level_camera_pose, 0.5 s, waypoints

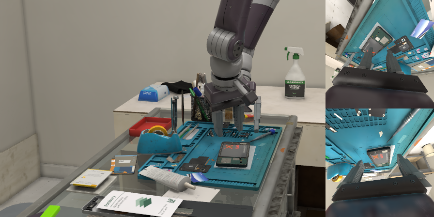R 180 430 1371, -12 80 -59, 98 0 -19, 94. L 143 385 1227, 7 94 34, -95 16 -25, 40. Base. Camera 486, -1 26 96, 100 3 0
R545608593488580441598500481094 L536596557507594534405516475040 B500500500

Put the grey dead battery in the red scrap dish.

L535591559504598521417515447040
